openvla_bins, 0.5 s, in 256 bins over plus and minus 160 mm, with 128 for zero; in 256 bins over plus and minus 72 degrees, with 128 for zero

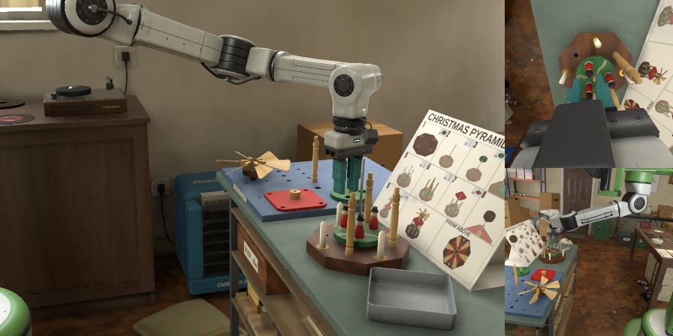R 202 39 1301, -1 95 30, 86 -15 49, 26. Base. Camera 571, 1 -95 -30

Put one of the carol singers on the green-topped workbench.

128 142 133 128 128 128 72 128 128 128
